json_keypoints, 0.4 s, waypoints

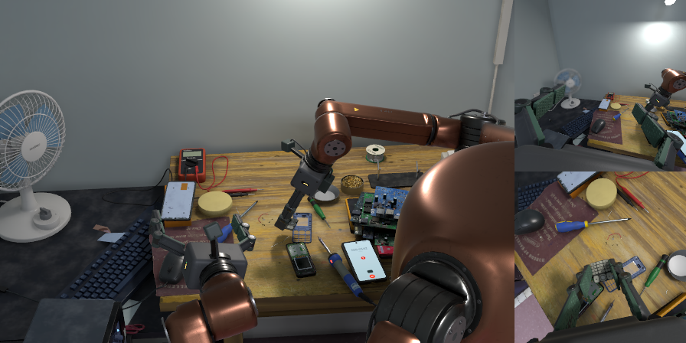R 646 -147 70, 38 14 -91, 35 -94 0, 40. L 532 237 347, 84 -53 -7, -53 -81 -27, 138. Camera -336 994 1230, 56 -60 -57, -74 -67 -2
{"right": {"points": [599.7, -164.6, 179.6, 635.1, -119.1, 70.1, 656.0, -175.7, 70.0]}, "left": {"points": [430.5, 300.3, 355.3, 490.1, 172.9, 325.9, 573.6, 300.2, 368.5]}}

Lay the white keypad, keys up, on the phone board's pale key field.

{"right": {"points": [575.1, -136.7, 179.0, 623.5, -109.8, 69.0, 622.8, -165.5, 69.2]}, "left": {"points": [430.3, 300.1, 355.8, 489.9, 172.8, 326.1, 573.4, 300.1, 368.5]}}
